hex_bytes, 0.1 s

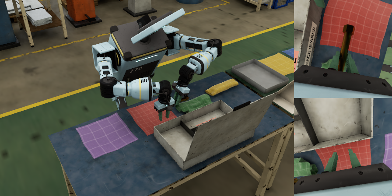R 90 1186 1370, 0 100 0, -85 0 -52, 35. L 173 1190 1522, -27 95 -16, -51 0 86, 22. Base. Camera 1272, -1 61 80, 100 1 0

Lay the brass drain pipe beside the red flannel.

800800800800800800AE9800800800800800800FF97FF737800
